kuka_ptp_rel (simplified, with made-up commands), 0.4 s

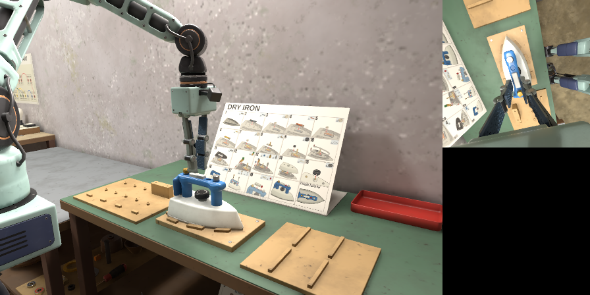R joints -41 37 -75 116 42 60 34, 426 -122 995, 0 0 -100, -100 -3 0, 21. Torso joints 368. Base. Camera -101 -629 1204, 75 62 -23, 63 -78 -2

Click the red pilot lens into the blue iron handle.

PTP_REL {A1 -6.22, A2 -3.97, A3 -7.70, A4 -6.42, A5 -6.16, A6 8.78, A7 3.19}
